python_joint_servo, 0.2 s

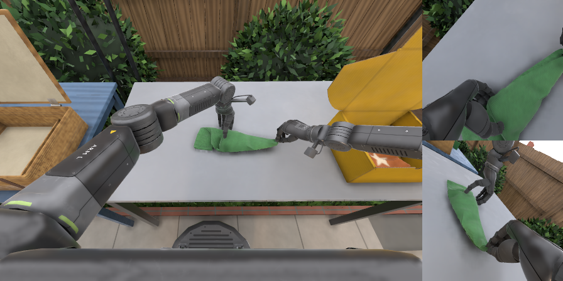R joints 95 63 -135 100 56 1 28, 470 -288 57, 17 13 -98, 77 60 21, 0, tips 13 45 124, 21 53 126, 3 52 126, -13 47 122, -28 49 109. L joints 71 -6 -84 41 71 -70 31, 523 -72 43, -49 6 -87, -82 30 48, 56, tips 15 -12 124, 21 -82 126, 4 -83 125, -12 -83 122, -28 -85 110. Torso joints 331. Base. Head 0 54. Camera 73 -3 631, 57 0 -82, 0 -100 0
right.servo_j([1.654, 1.107, -2.354, 1.740, 0.969, 0.009, 0.489])
right.gripper.move(0.000)
right.move_thumb(0.013, 0.045, 0.124)
right.move_index(0.021, 0.053, 0.126)
right.move_middle(0.003, 0.052, 0.126)
right.move_ring(-0.013, 0.047, 0.122)
right.move_little(-0.028, 0.049, 0.109)
left.servo_j([1.233, -0.099, -1.460, 0.718, 1.242, -1.226, 0.539])
left.gripper.move(0.056)
left.move_thumb(0.015, -0.012, 0.124)
left.move_index(0.021, -0.082, 0.126)
left.move_middle(0.004, -0.083, 0.125)
left.move_ring(-0.012, -0.083, 0.122)
left.move_little(-0.028, -0.085, 0.110)
torso.move(0.331)
base.move(0.000, 0.000, 0.000)
head.move(0.001, 0.949)

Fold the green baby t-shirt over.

right.servo_j([1.654, 1.107, -2.354, 1.740, 0.969, 0.008, 0.489])
right.move_thumb(0.019, 0.077, 0.108)
right.move_index(0.019, 0.033, 0.117)
right.move_middle(0.005, 0.041, 0.120)
left.servo_j([1.237, -0.100, -1.456, 0.716, 1.244, -1.230, 0.536])
left.gripper.move(0.043)
left.move_thumb(0.015, -0.022, 0.124)
left.move_index(0.021, -0.074, 0.126)
left.move_middle(0.004, -0.075, 0.125)
left.move_ring(-0.012, -0.075, 0.122)
left.move_little(-0.028, -0.078, 0.110)
head.move(0.002, 0.948)
